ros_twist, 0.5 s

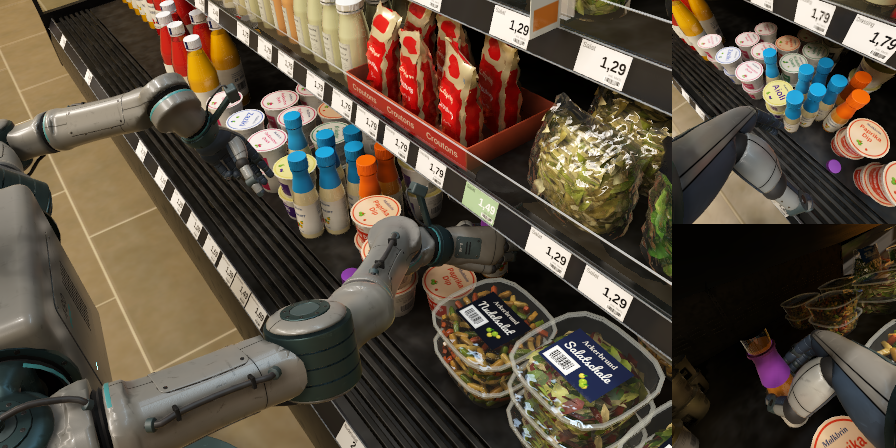R 759 84 395, 64 55 -54, 66 -75 2, 40, tips 16 17 122, 21 71 123, 3 73 123, -12 69 119, -28 69 108. L 435 320 490, 31 -51 -80, -32 -85 42, 93, tips 15 10 122, 24 -103 119, 6 -105 123, -9 -32 78, -18 -32 71. Camera 270 -617 1151, 22 74 -64, 91 -40 -14

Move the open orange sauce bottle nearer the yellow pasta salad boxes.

right_twist: {linear: {x: -0.036, y: -0.020, z: 0.083}, angular: {x: -0.03, y: 0.05, z: 0.07}}
right_gripper: {position: 0.025}
right_thumb: {thumb_x: 0.001, thumb_y: 0.010, thumb_z: -0.004}
right_index: {index_x: -0.001, index_y: -0.006, index_z: 0.000}
right_middle: {middle_x: 0.001, middle_y: -0.006, middle_z: -0.001}
right_ring: {ring_x: 0.000, ring_y: 0.000, ring_z: 0.000}
right_little: {little_x: 0.000, little_y: -0.008, little_z: 0.000}
left_twist: {linear: {x: 0.000, y: 0.000, z: 0.000}, angular: {x: 0.00, y: 0.00, z: 0.00}}
left_gripper: {position: 0.093}
left_thumb: {thumb_x: 0.000, thumb_y: 0.000, thumb_z: 0.000}
left_index: {index_x: 0.000, index_y: 0.000, index_z: 0.000}
left_middle: {middle_x: 0.000, middle_y: 0.000, middle_z: 0.000}
left_ring: {ring_x: 0.000, ring_y: 0.000, ring_z: 0.000}
left_little: {little_x: 0.000, little_y: 0.000, little_z: 0.000}
